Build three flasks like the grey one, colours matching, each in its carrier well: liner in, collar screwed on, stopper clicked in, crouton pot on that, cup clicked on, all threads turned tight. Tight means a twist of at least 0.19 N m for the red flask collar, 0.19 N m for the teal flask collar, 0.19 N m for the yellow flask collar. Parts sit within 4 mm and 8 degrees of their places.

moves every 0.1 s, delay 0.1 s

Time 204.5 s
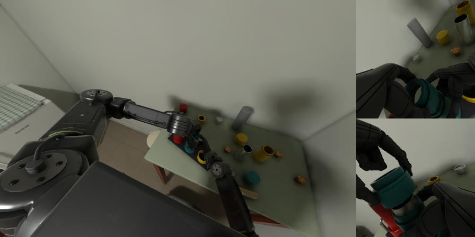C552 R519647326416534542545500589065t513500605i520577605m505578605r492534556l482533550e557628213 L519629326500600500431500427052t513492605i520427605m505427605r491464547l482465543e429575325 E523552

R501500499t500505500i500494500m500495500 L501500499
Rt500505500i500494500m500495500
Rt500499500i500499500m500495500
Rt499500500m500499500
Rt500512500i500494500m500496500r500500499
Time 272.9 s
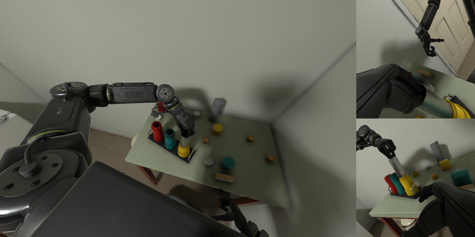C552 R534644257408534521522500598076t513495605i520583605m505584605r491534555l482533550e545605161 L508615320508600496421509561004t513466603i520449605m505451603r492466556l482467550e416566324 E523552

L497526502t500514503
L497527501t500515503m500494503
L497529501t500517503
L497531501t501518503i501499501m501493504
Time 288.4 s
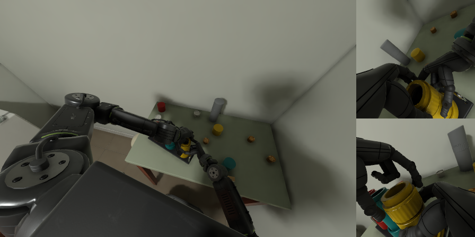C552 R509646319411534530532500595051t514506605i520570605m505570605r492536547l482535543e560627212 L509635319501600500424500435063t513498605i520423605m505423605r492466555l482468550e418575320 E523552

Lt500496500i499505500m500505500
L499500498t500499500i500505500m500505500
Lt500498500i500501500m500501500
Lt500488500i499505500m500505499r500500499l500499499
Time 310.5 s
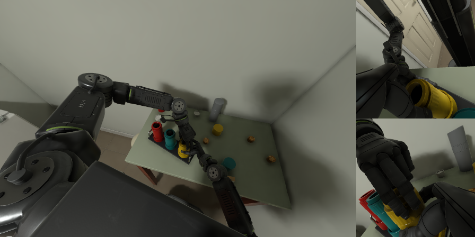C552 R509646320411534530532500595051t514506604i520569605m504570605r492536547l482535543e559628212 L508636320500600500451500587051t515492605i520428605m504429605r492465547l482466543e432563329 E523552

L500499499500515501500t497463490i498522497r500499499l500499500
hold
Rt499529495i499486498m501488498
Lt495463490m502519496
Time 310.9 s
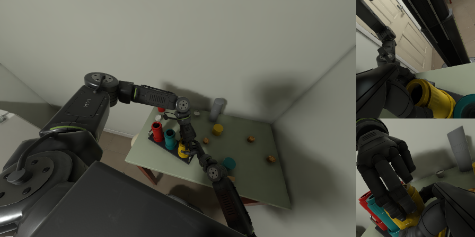C552 R509646320411534531533500595051t514506604i520569605m504570605r492536547l482535543e559628212 L508636320500600500464500593051t516492605i520428605m503429605r492464547l482465543e437563330 E523552

hold
hold
L500500499500520500500t494463490m501520495
L500500499500536500500e535492507
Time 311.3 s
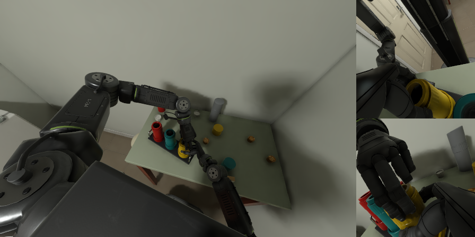C552 R509646320411534531533500594051t514506604i520569605m505570605r492536547l482535543e558628211 L508636320500600500465500594051t515492605i520428605m504429605r492464547l482465543e437563330 E523552

L501500499500537500500
L501499499
Lt492463489
Rt497529495 L499499499501506500500t489462489m502519495
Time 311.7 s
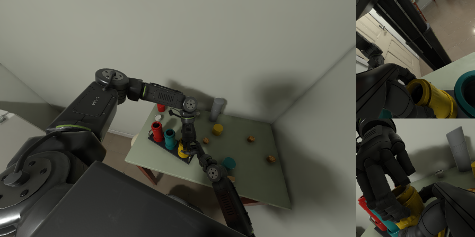C552 R509646320411534532533500594051t515506605i520569605m505570604r492536547l482535543e557628211 L508636320500600499495501600051t519492605i519428605m503430605r492464547l482465543e444561332 E523552

hold
Lt487462489
Rt496522497i500490499m500491499
Rt499508500i500497500m500497500 Lt486462488m503519495
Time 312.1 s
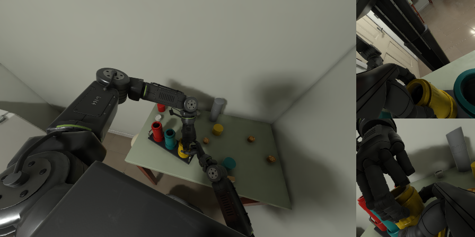C552 R509646320412534532534500594051t515506605i520569605m505570604r492536547l482535543e557628211 L509636320500600500497500600051t518492605i519428605m503430605r492464547l482465543e446561332 E523552

R500499498500498500500t500499500i500501500m500500501
Rt500498500m500501500 Lt493463490i500522497
R500499498t500497500i500501500m500501500 Lt503465491i498520497
Rt500497499i500502500m500501499 Lt510466492m498523494
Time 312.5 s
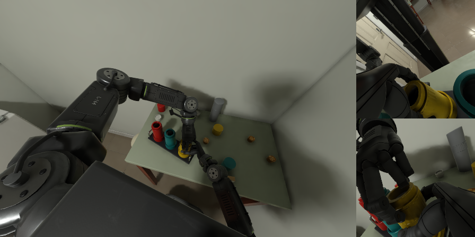C552 R509646319411534531533500594055t515505605i520572605m505573605r492536547l482535543e558628211 L508636319500600499499501600049t498490603i523431605m508427605r492464547l482465543e446561332 E523552

Rt500494500i500505500m500504500r500499501l500500501 Lt513465493
Rt499491500i500511500m500510500r500499504l500499503 Lt514465492
R501499498t498492500i500511500m500513500r500499503 Lt514464492
R509496496t498496500i500506500m500507500r500499506l501498503
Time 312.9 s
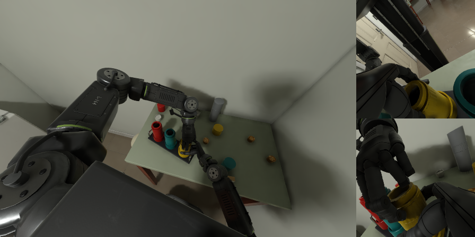C552 R509646319411534530532500595071t515497605i520580605m505580605r492535549l482534545e558628211 L508636320500600500499500600050t504492604i522431605m508428605r492464547l482465543e446561332 E523552

R518492493m500501500r500499504l501499503 Lt511462491i496519497m498521495
R528488490r500499504l501499502 L500499498500500500500
R534486487
R534486487l500500501
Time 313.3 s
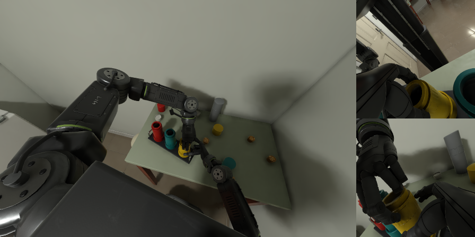C552 R513644318411534530532500595077t513494605i520584605m505584605r492534554l482533548e562627210 L509636320500600500499500600051t510493605i521430605m506429605r492464547l482465543e446561332 E523552

R530488489l500500501
R520491492l500500501
Rl500500501 Lt505461489i497520496m499519495
hold
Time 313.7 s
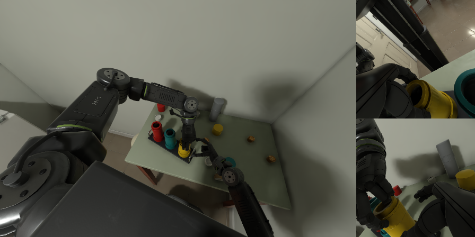C552 R522640315411534530532500595077t513494605i520584605m505584605r492534555l482532549e569625206 L508636319500600500499500600051t512493605i521430605m506429605r492464547l482465543e446561332 E523552

hold
hold
L500499499
R500500498
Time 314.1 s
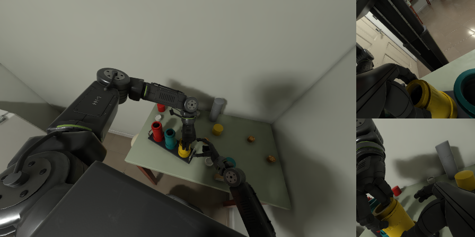C552 R523640314411534530532500595077t513494605i520584605m505584605r492534555l482532550e570625206 L508636319500600500499500600051t513493605i521429605m505429605r492464547l482465543e446561332 E523552

R501501494499500500500
R503505485498499501500e495498487
R505509470496498502500e487497473
R508514453495497503500e477495456
R511516435495497503500e469491441
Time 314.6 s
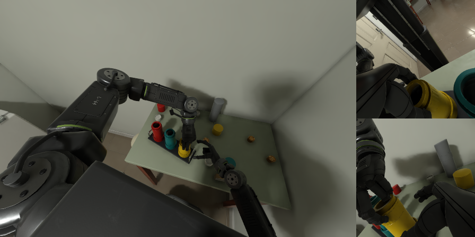C552 R524641311411534529532502595077t513494605i520584605m505584605r492534555l482532550e569625202 L508636319500600500499500600051t513493605i521429605m505429605r492464547l482465543e446561332 E523552

R514514420497496503500e463483430
R517510408499495502500e460474424
R518504403502495501500e460465424
R518497405504495499500e463459430
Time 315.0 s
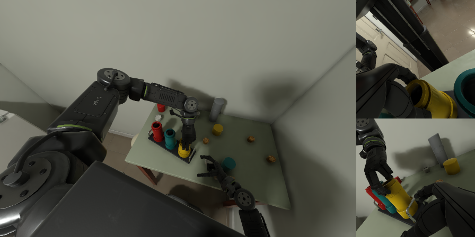C552 R528646290409533525528507596077t513494605i520584605m505584605r492534555l482532550e559621183 L508636320500600500499500600051t513493605i521429605m505429605r492464547l482465543e446561332 E523552

R516492414505495498500e469458440
R513489430505496497500e476462454
R508490450504497497500e484472469
R505494471e491483483
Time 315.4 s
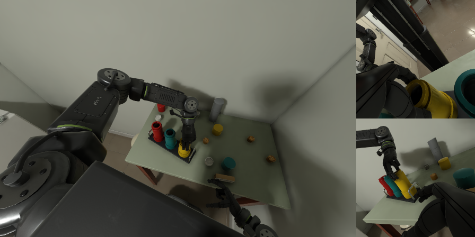C552 R533645264408533522524503597077t513494605i520584605m505584605r492534555l482532550e549609164 L509636320500600500499500600051t513493605i521429605m505429605r492464547l482465543e446561332 E523552

R502497486
R500499494501499500500
hold
hold
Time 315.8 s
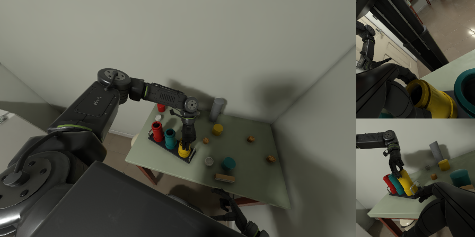C552 R534644257409535521523500597077t513494605i520584605m505584605r492534555l482532550e547604159 L509637320500600500499500600051t513493605i521429605m505429605r492464547l482465543e446561332 E523552

hold
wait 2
Lt502478497i498512499m500511498
L500499499500501500500t500498500i500501500m500501500e504495501
R500499499 Lt500501500i500499500m500499500
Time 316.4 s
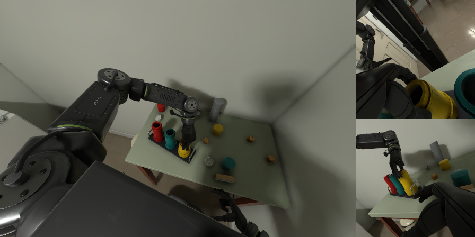C552 R534644257408534521522500597077t513494605i520584605m505584605r492534555l482532550e547604159 L509637320500600500499500600052t513494605i520429605m505429605r492464547l482465543e446561332 E523552

Lt500501500i500498500m500498500
Lt500501500i500498500m500498500
L499498499t500501500i500498500m500497500
L499488500t500507499i500493500m500493500r500500501l500500501e499489501
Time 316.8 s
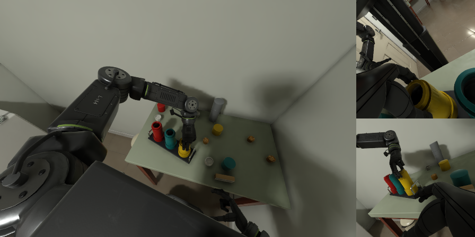C552 R534643257409534521522500597077t513494605i520584605m505584605r492534555l482532550e547604159 L509636320500600500500500600057t513497604i521427605m505427605r492464547l482465543e447560333 E523552

L498476501500498500500t499502500i500497500m500496500r500502505l501502504e494481501
L495462506501494500500t499499500i499500500m501500500r500501504l500501503e485475500
L491455511500489500500i499503500m500503500r500501506l501502503e477474499
L485460519500483500500t500497500m500503500r500501504l500501504e470479496
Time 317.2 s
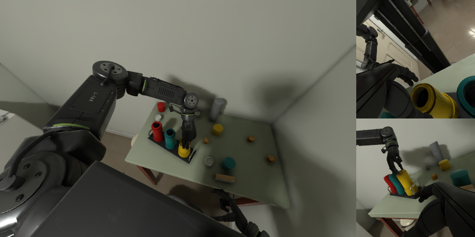C552 R534643256408534521522500597077t513494605i520584605m505584605r492534555l482532550e546604159 L508629321500600500497500600063t513499604i520424605m505423605r492465551l482466546e446556333 E523552

L480471525500479500500r500501504e466486494
L477485530500476500500e467493493
L476496531500474500500
L477504532500473500500
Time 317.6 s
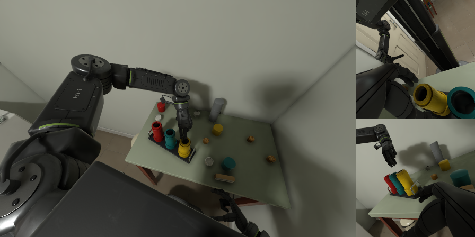C552 R534643257409534521522500597077t513494605i520584605m505584605r492534555l482532550e547604159 L503621329500600500476500597059t513497604i520425605m505425605r492466555l482467549e436550331 E523552

L477509532500473500500
L477511532500473500500
L476511532500473500500
L476512532500473500500e478504491
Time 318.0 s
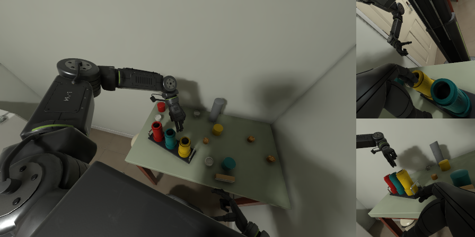C552 R534643257409534521522500597077t513494605i520584605m505584605r492534555l482532550e547604159 L497623337500600500453500588059t513497604i520425605m505425605r492466555l482467550e427552329 E523552

L476512532501473501500
L476512532501473501500
L477511532501473500500
L477511532501473500500
